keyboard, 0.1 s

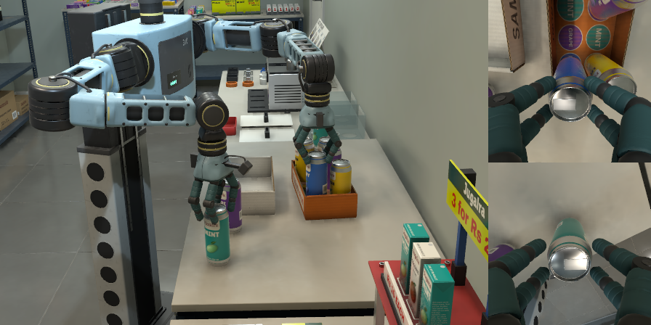R -79 571 1190, 0 100 0, -51 0 -86, 48, tips 18 -33 131, 19 32 131, -19 32 131, -19 -32 131. L 162 543 1424, 0 100 0, 100 0 5, 28, tips 19 23 130, 19 -22 130, -19 -25 131, -19 26 131. Base. Camera 699, -1 36 93, 100 3 0

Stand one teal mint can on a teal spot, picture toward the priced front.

L> f4 x15
